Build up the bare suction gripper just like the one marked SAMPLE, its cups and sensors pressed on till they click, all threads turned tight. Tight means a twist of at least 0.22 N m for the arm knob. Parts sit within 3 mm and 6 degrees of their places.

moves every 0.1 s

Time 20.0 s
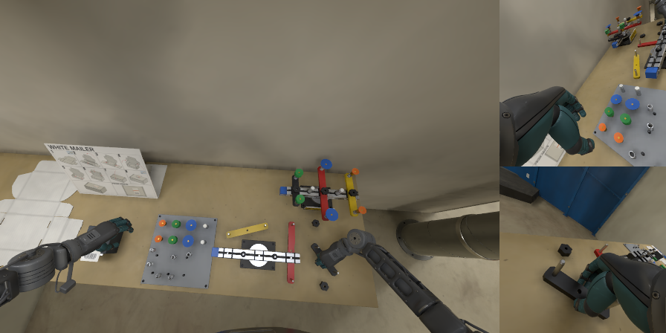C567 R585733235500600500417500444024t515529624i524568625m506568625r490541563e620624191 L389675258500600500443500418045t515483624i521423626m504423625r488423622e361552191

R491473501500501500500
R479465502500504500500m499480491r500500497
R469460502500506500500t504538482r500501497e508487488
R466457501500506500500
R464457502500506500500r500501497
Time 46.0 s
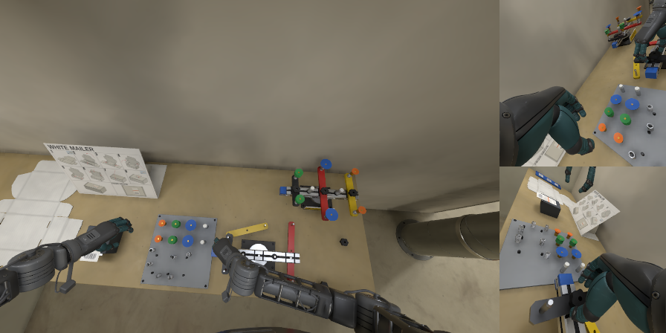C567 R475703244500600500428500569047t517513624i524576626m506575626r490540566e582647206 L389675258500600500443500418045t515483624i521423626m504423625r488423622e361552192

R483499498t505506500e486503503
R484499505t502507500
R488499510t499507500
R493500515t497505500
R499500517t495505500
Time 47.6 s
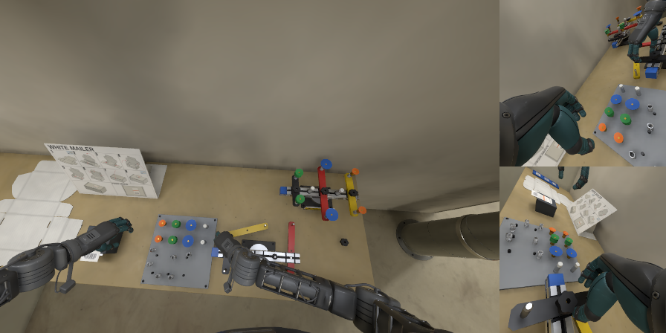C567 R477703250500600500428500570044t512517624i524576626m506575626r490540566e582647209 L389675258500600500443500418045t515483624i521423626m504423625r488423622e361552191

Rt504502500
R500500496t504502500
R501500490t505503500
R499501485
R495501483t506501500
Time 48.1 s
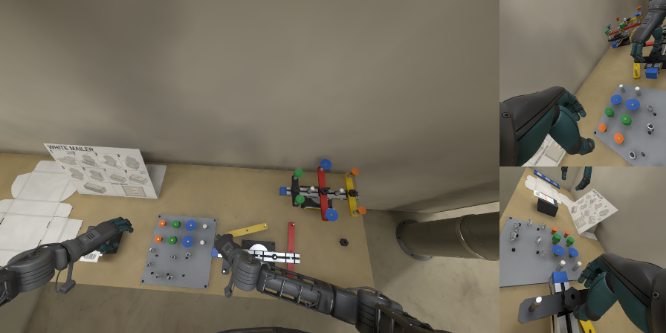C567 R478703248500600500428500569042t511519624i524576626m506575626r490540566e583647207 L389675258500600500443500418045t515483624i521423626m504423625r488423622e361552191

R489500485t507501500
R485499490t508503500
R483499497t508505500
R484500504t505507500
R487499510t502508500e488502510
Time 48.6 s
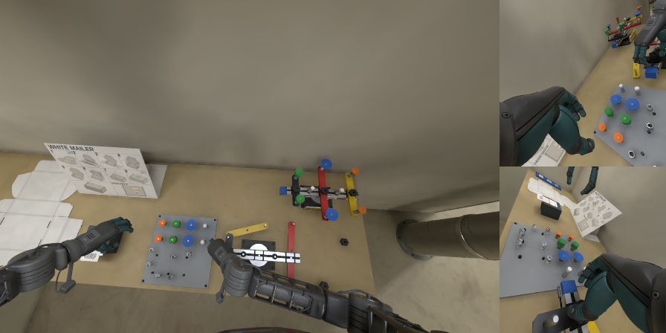C567 R470703244500600500428500569044t521516625i524576626m506575626r490540566e578648206 L389675258500600500443500418045t515483624i521423626m504423625r488423622e361552192

R492499514t499508500
R498500516t496506499
R503500517t494505499
R510501515t492503499
R515501511t490499500
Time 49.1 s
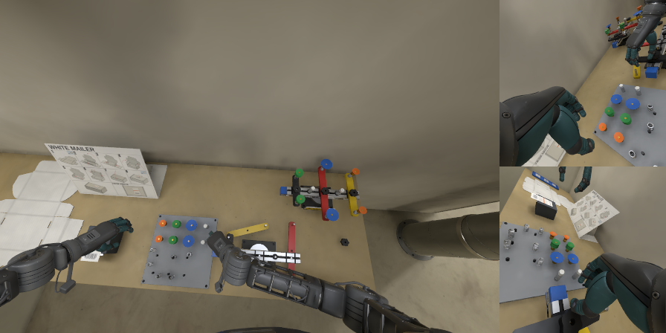C567 R471703251499600500428500570033t520527623i524576626m506575626r490540566e576648210 L389675258500600500443500418045t515483624i521423626m504423625r488423622e361552191

R518502504t490495501
R518502497t492491501
R515503490t495489501
R509502486t499489501
R503501485t502491501
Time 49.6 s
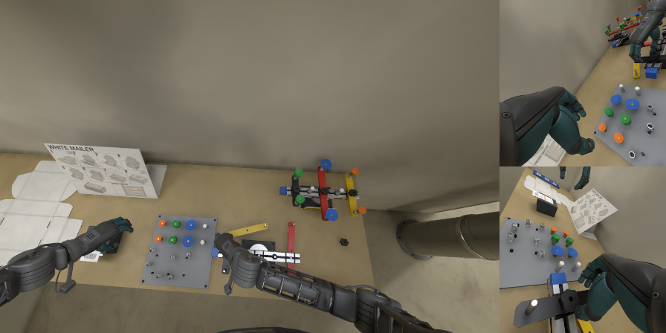C567 R477703248500600500428500569043t509518624i524576626m506575626r490540566e583647209 L389675258500600500443500418045t515483624i521423626m504423625r488423622e361552191

R497500485t504494501
R492500487t505497501
R488500491t505499500i500497499m500498499
R492500493t504507499i500496499m500497499
R500499493t503515499i499494499m500495499r500501498
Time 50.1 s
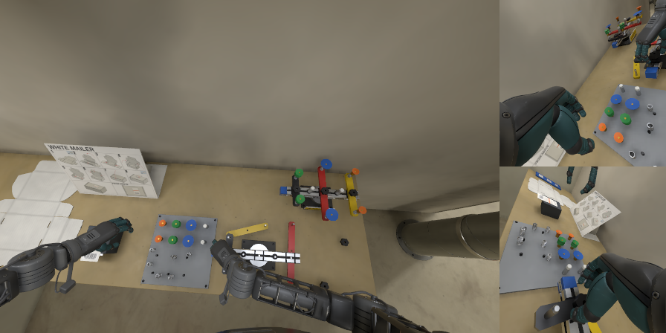C567 R474703242500600500428500570043t515515624i524573625m506573625r490540566e580647205 L389675258500600500443500418045t515483624i521423626m504423625r488423622e361552192

R509500496t502520497i499493499m500493498r500500497
R514500501t501518497i499493499m500494498r500500497
R512500504t499498501i501503501m500503501r500500502
Rt496492501i501506501r500500503
Rt495491501i501507501m500503501
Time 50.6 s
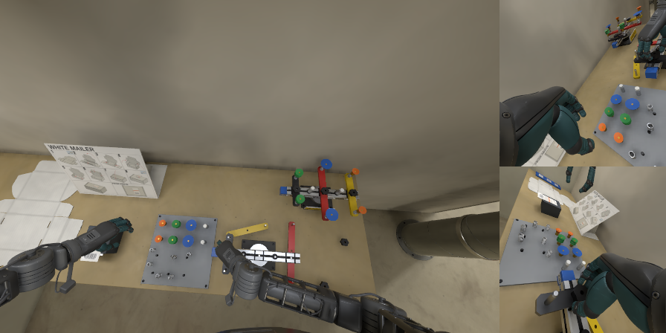C567 R478703242500600500428500570036t515522624i524572625m506573625r490540565e585646204 L389675258500600500443500418045t515483624i521423626m504423625r488423622e361552191

Rt498495500i500503500
R500500500t500499500i500501500
Rt501501500
Ri500499500
R499500500500488500500e508498520
R498500500500468500500
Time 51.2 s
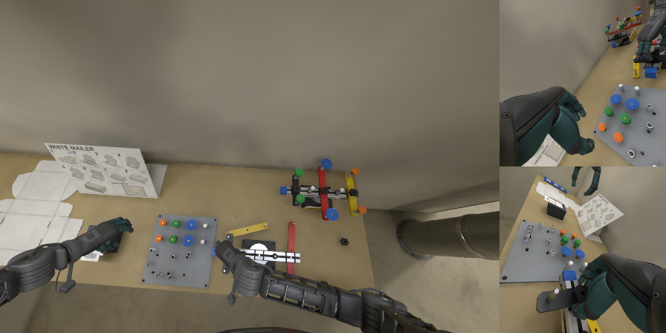C567 R478703242500600500420500560039t515520624i524573625m506574625r490540566e586646207 L389675258500600500443500418045t515483624i521423626m504423625r488423622e361552192

R500500503500456500500
R499500501500452500500
R499500500499451500500
R499500501499451500500
R499499501499452500500
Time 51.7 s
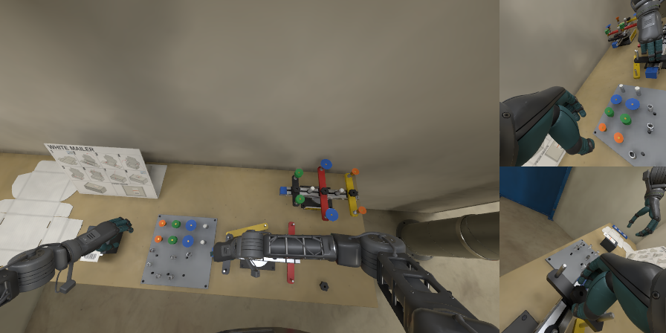C567 R478704242500600501401500485039t515520624i524573625m506574625r490540566e589636244 L389675258500600500443500418045t515483624i521423626m504423625r488423622e361552191

R499500500499452499500
R499500500499451499500
R499499499499451500500e461485528
R499499498499451500500
R499500498499451499500
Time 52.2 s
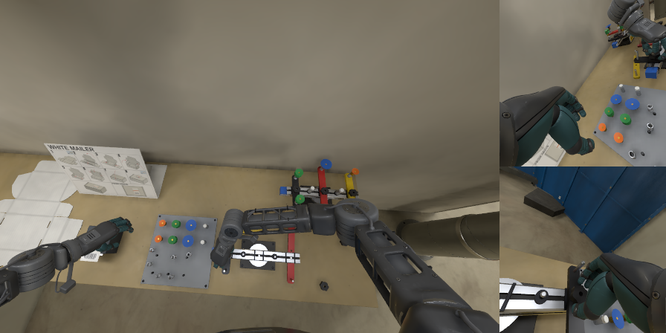C567 R478704242499600501456500410039t515520624i524573625m506574625r490540566e572626264 L389675258500600500443500418045t515483624i521423626m504423625r488423622e361552192

R499500500499451499500
R499500499499452499500
R499499499500464499500
R500499499500482499500
R501500500
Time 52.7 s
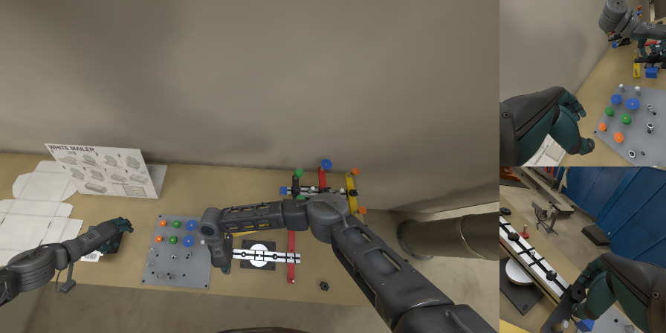C567 R477704242500600500515500401038t515520624i524573625m506573625r490540566e552622267 L389675258500600500443500418045t515483624i521423626m504423625r488423622e361552192

R501501499500500500500t500501500i500499500m500499500
Rt500511500i500489500m500489500
Rt501511498i499494499m500495499r500500499
R500500500t502525493i498488497m500489496r500500497
Rt504537485i498484494m499487493
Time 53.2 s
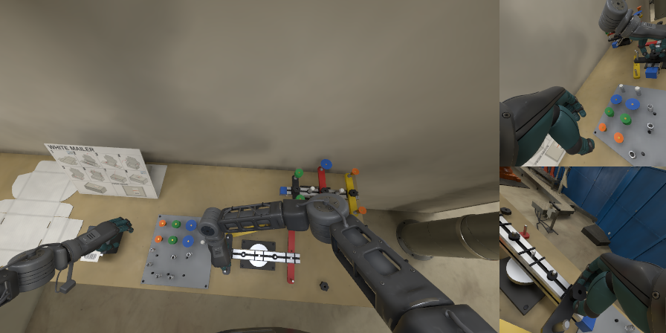C567 R477704242500600500514500401027t515525624i523568625m506566624r490540565e552622266 L389675258500600500443500418045t515483624i521423626m504423625r488423622e361552191

R500500499500513500500t505538483i498481493m499486493r500500497
R500500499500532500500t505538483i498478492m499485494r500500497e531505500
R501500499500546500500t506538483i496478492m500486495
R500500499499550500500r500500497
R500500499499551501500t509538483r500501497
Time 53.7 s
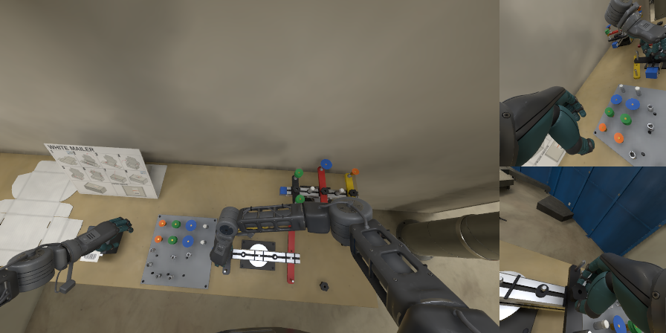C567 R477704243500600500450500413023t512527624i524567625m505563623r490540560e568625265 L389675258500600500443500418045t515483624i521423626m504423625r488423622e361552191

R501500499500551501500
R501500498500551501500
R500500498499551501500r500501498
R500500497499551501500
R499500497500551501500
